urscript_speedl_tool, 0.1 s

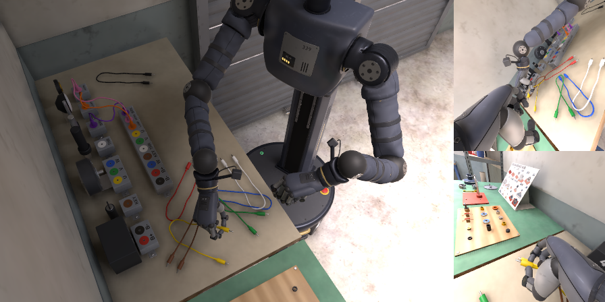R -12 1113 487, 39 90 -18, -37 -2 -93, 1, tips 17 35 106, 18 56 108, 6 45 62, -10 43 56, -22 42 51. L 168 1028 546, -26 95 -17, 97 26 -2, 15, tips 17 -25 106, 17 -68 107, 7 -43 74, -10 -40 66, -21 -39 59. Base. Camera 1214, 0 82 57, 100 0 0

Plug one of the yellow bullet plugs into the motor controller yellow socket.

speedl(in_tool([0.052, -0.028, -0.190, -0.02, 0.01, -0.26]), a=5) # right
rq_move(255) # right
set_thumb([0.000, 0.000, 0.000]) # right
set_index([0.000, 0.000, 0.000]) # right
set_middle([0.000, 0.000, 0.000]) # right
set_ring([0.000, 0.000, 0.000]) # right
set_little([0.000, 0.000, 0.000]) # right
speedl(in_tool([0.070, -0.030, 0.010, -0.10, -0.02, 0.12]), a=5) # left
rq_move(215) # left
set_thumb([0.000, 0.000, 0.000]) # left
set_index([0.000, 0.000, 0.000]) # left
set_middle([0.000, 0.000, 0.000]) # left
set_ring([0.000, 0.000, 0.000]) # left
set_little([0.000, 0.000, 0.000]) # left
set_base([0.000, 0.000, 0.00])
